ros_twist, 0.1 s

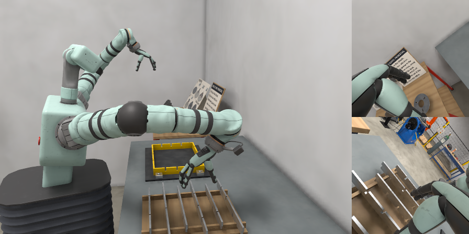R 412 -492 112, 2 2 -100, -99 17 -2, 81, tips 13 -10 103, 18 89 104, 3 90 105. L 476 295 392, 0 0 -100, -100 0 0, 81, tips 13 10 103, 18 -89 104, 3 -90 105. Base. Camera 76 -1152 529, 36 90 -27, 93 -37 -2

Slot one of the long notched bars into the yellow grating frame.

right_twist: {linear: {x: 0.001, y: 0.000, z: -0.008}, angular: {x: -0.06, y: 0.01, z: -0.07}}
right_gripper: {position: 0.081}
right_thumb: {thumb_x: 0.000, thumb_y: 0.000, thumb_z: 0.000}
right_index: {index_x: 0.000, index_y: 0.000, index_z: 0.000}
right_middle: {middle_x: 0.000, middle_y: 0.000, middle_z: 0.000}
left_twist: {linear: {x: 0.000, y: 0.000, z: 0.000}, angular: {x: 0.00, y: 0.00, z: 0.00}}
left_gripper: {position: 0.081}
left_thumb: {thumb_x: 0.000, thumb_y: 0.000, thumb_z: 0.000}
left_index: {index_x: 0.000, index_y: 0.000, index_z: 0.000}
left_middle: {middle_x: 0.000, middle_y: 0.000, middle_z: 0.000}
cmd_vel: {linear: {x: 0.000, y: 0.000}, angular: {z: 0.00}}
